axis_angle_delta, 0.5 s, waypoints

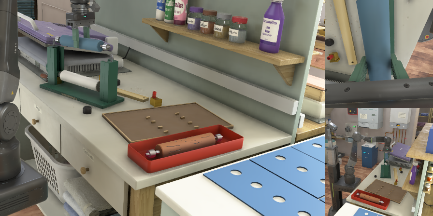R 499 169 210, 1 -6 -100, -98 -18 1, 43. Camera -444 -1162 570, 69 64 -35, 70 -71 7

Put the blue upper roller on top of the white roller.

position: 0.0 0.0 -1.8; rotation: 0.40 -0.41 -0.82 0.2; gripper: 3.3
